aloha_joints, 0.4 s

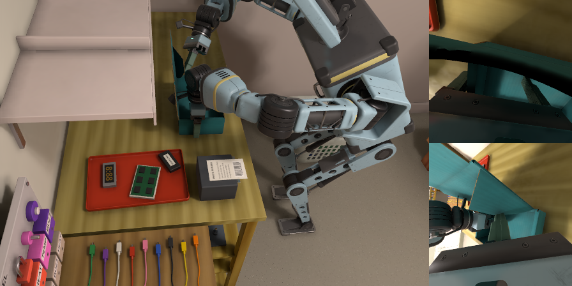R joints 137 37 -97 97 -79 38 -136, 622 -36 142, 38 67 -63, 38 -74 -56, 0. L joints 138 21 -109 80 -76 79 -123, 595 113 15, 1 1 -100, 3 -100 -1, 97. Torso joints 279. Base. Camera 690 1017 936, -13 -66 -74, -99 9 9
[2.405, 0.365, -1.900, 1.400, -1.335, 1.370, -2.139, 0.88, 2.398, 0.639, -1.697, 1.690, -1.373, 0.670, -2.369, 0.00, 0.279, 0.000, 0.000, 0.000]

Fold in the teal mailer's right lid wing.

[2.415, 0.359, -1.920, 1.409, -1.347, 1.388, -2.120, 0.91, 2.505, 0.690, -1.782, 1.930, -1.511, 0.694, -2.082, 0.36, 0.278, 0.000, 0.000, 0.000]
